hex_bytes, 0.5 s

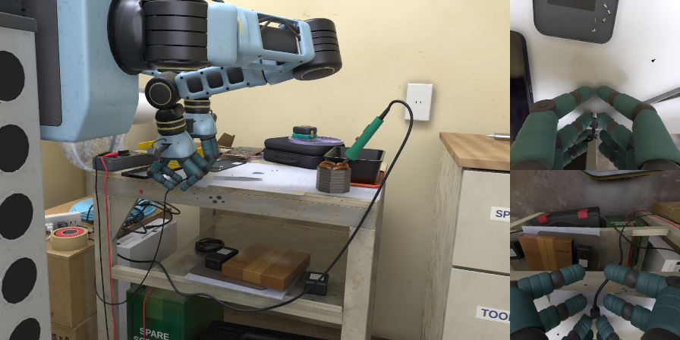R -151 236 943, 13 97 18, -93 6 36, 17, tips 19 -17 109, 19 16 110, -19 16 109, -19 -17 109. L -127 204 1005, 1 100 2, 94 0 -34, 3, tips 19 10 131, 19 -10 131, -19 -10 131, -19 10 131. Base. Camera 841, 1 19 98, 100 -3 0

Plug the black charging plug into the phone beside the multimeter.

8007EA7FE91C7F77E3D8C8008008008008008008008008008008008007C47F7804800800800F92800800800800800800800800800800800800800800800
